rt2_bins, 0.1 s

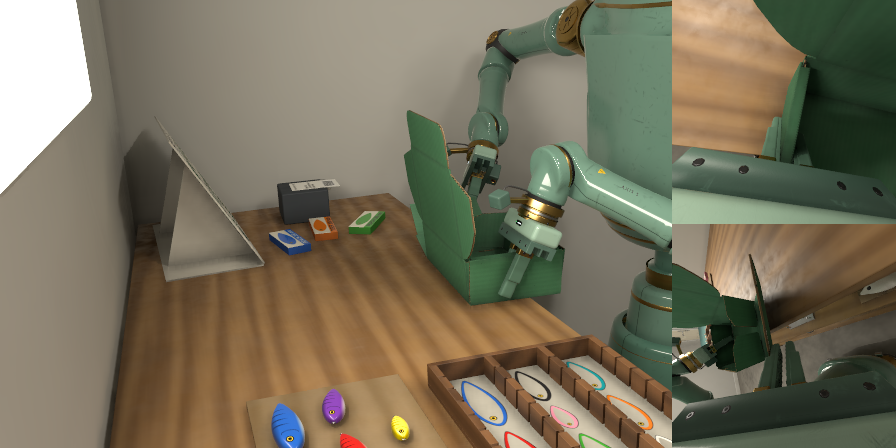R 335 -236 57, 50 59 -64, -6 -71 -70, 7. L 442 128 23, 43 -4 -90, -8 -100 0, 9. Base. Camera 945 1111 466, -22 -93 -28, -97 25 -7

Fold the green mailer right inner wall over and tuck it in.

0 134 134 135 128 128 127 146 128 128 128 128 128 128 235 128 128 128
